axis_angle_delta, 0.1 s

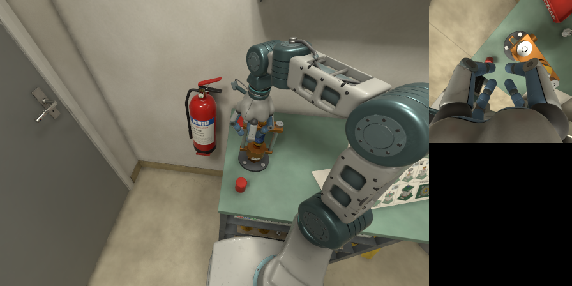R 471 113 1069, 0 1 -100, -1 -100 -1, 34, tips 0 -27 157, 26 0 157, 0 26 157, -26 0 157. Base. Camera 15 174 1559, 63 8 -78, 13 -99 0

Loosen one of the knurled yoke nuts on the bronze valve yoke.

position: 3.5 0.4 2.0; rotation: 0.00 0.00 -1.00 26.0; gripper: 3.6; thumb: 0.0 -0.1 0.0; index: 0.2 0.0 0.0; middle: 0.0 0.1 0.0; ring: -0.1 0.0 0.0
base: 0.0 0.0 0.0
